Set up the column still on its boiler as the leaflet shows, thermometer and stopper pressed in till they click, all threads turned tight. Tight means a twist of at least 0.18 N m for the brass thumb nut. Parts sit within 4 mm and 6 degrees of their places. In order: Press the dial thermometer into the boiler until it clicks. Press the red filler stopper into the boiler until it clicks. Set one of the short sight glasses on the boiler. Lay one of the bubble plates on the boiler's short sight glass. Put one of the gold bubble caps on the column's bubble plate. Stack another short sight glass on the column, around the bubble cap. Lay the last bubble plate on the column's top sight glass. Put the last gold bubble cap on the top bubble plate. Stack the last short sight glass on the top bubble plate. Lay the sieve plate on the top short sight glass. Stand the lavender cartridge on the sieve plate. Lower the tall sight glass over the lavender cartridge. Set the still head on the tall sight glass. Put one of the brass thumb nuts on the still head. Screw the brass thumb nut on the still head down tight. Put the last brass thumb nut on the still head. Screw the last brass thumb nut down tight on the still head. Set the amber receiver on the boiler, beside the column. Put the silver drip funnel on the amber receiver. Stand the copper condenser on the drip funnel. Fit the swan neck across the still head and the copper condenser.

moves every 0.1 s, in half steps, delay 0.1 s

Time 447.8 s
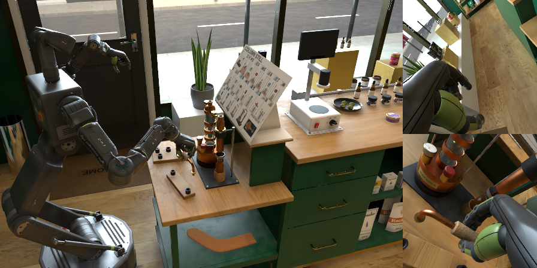C530 R482721593501600498590500543018t515530624i523563626m507563625r490542556l478542551e428691518 L385672735515599508411517457031t515485624i515422625m506457574r490460566l479461559e301679730

R545402518501506497500
R544402517501504497500
R543400518502504496500
R544398517502504496500
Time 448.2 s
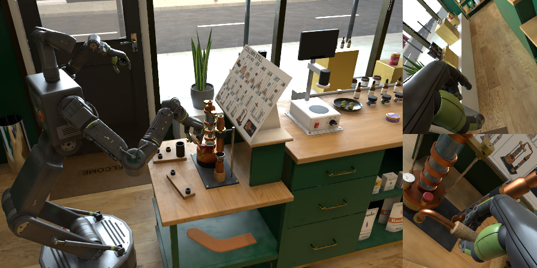C530 R492700597502600499592498540018t515530624i523563626m507563625r490543556l478542551e438687530 L385672734516598508411517457031t515485624i515422625m506457574r490460566l479461559e300679730

R544400517502504496500
R543400518502504496500
R542402520501506497500
R542402525501506497500
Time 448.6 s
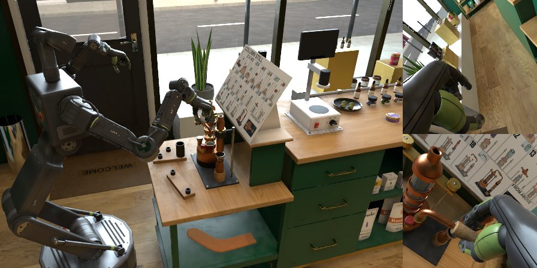C530 R502680601504600500593496537018t515530624i523563626m507563625r490543556l478542551e447678544 L385672734515599508411517457031t515485624i515422625m506457574r490460566l479461559e300679730

R543408537502508499500
R539420546501508502500
R533442555499508503500
R524466556499508503500
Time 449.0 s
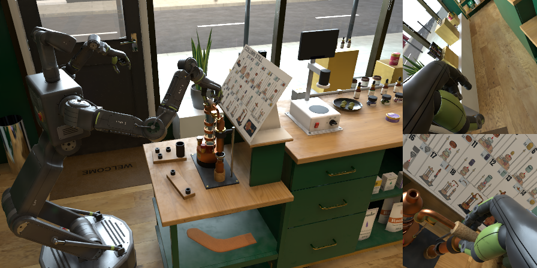C530 R511662610502600500595498531018t515530624i523563626m507563625r490543556l478542551e452664561 L385672735515599508411517457031t515485624i515422625m506457574r490460566l479461559e300679730

R515490545501508502500
R509504528
R505506511500502500500
hold
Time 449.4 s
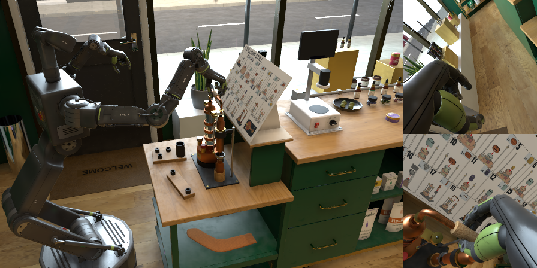C530 R514660619500600500596500527018t515530624i523563626m507563625r490543556l478542551e453661568 L385672735516599507411517457031t515485624i515422625m506457574r490460566l479461559e300679730

hold
hold
hold
R495498496503500501500
R492498495
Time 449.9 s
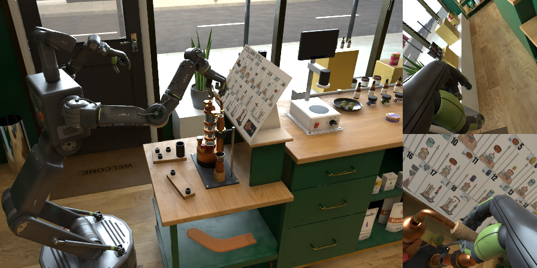C530 R514661619500600501596500527018t515530624i523563626m507563625r490543556l478542551e453662568 L385672735516599508411517457031t515485624i515422625m506457574r490460566l479461559e300679730

R493500497503502501500
R496504498
R499506498
R499508498
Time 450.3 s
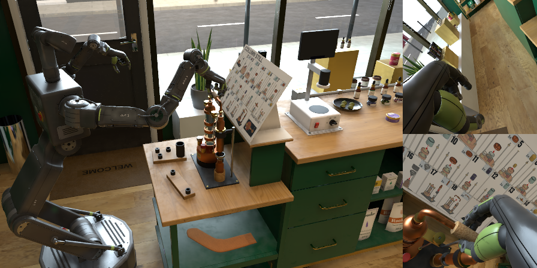C530 R514662618500600502597500526018t515530624i523563626m507563625r490543556l478542551e453663567 L385672735516599508411517457031t515485624i515422625m506457574r490460566l479461559e300679730

R497508499
R496508498
R498506497
R499506498
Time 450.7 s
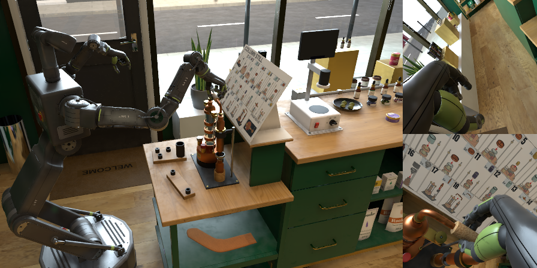C530 R514664618500600502596500526018t515530624i523563626m507563625r490543556l478542551e453665567 L385672735516599507411517457031t515485624i515422625m506457574r490460566l479461559e300679730

R499508498
R497508499
R497508499
R497496499t503517495m499491496
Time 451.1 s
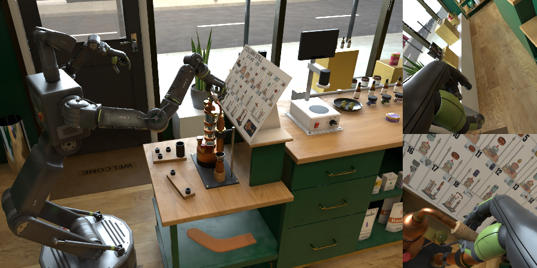C530 R514666618500600502597499526018t515531624i523563626m507563625r490543556l478542551e452666566 L385672734516598508411517457031t515485624i515422625m506457574r490460566l479461559e300679730

hold
hold
R499498498
hold
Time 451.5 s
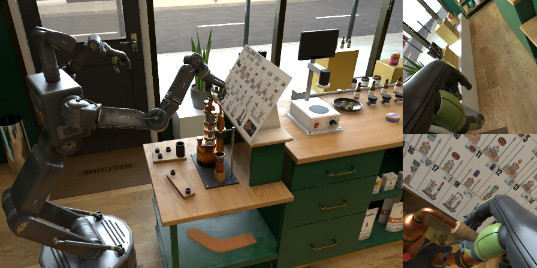C530 R514665618500600502596500526017t515530624i523563626m506563625r490543556l478542551e452665566 L385672735516598508411517457031t515485624i515422625m506457574r490460566l479461559e300679730

hold
R497498499
R497498502499500498500
R497500502496500498500
R495502503496500498500
R495504503496498498500
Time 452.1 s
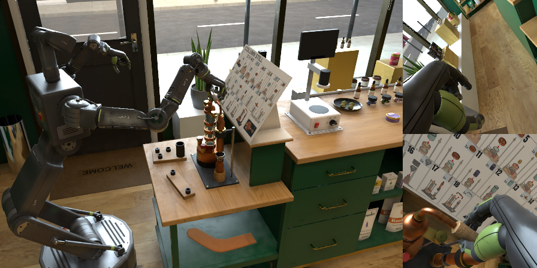C530 R514666618501600500597499526017t515530624i523563626m506563625r490543556l478542551e452666567 L385672734516598508411517457031t515485624i515422625m506457574r490460566l479461559e300679730

R497498499500500500500
R498494501500500500500
hold
R497496499
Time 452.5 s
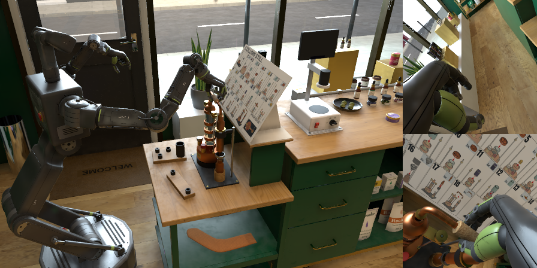C530 R514666619501600499596499527017t515531624i523562626m506563625r490543556l478542551e452665567 L385672735515599508411517457031t515485624i515422625m506457574r490460566l479461559e300679730

hold
hold
hold
R497496499499500498500
R496496498499498498500
